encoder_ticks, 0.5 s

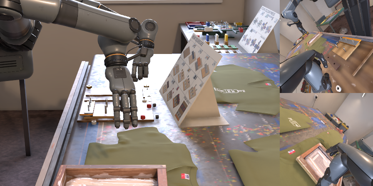R joints 60 128 -73 129 -104 87 -60, 320 -478 192, 0 1 -100, -17 -99 -1, 96, tips 17 -13 122, 29 106 123, 6 107 125, -18 107 121. L joints 85 42 -106 58 -28 73 68, 572 67 107, -1 -3 -100, 55 83 -3, 7, tips 17 -30 107, 25 -62 108, 6 -44 74, -13 -40 66. Torso joints 695. Base. Camera -84 -1615 657, 35 88 -32, 93 -37 0
2730,3508,1223,3518,860,3043,1371,96,17,-13,122,29,106,123,6,107,125,-18,107,121,3015,2526,843,2713,1733,2880,2823,7,17,-30,107,25,-62,108,6,-44,74,-13,-40,66,695,0,0,2048

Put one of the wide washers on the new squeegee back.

2730,3509,1223,3519,860,3043,1370,96,17,-13,122,29,106,124,6,107,125,-18,107,121,2930,2406,831,2470,1793,2805,2899,9,17,-28,108,25,-65,109,6,-44,75,-13,-40,67,695,0,0,2048
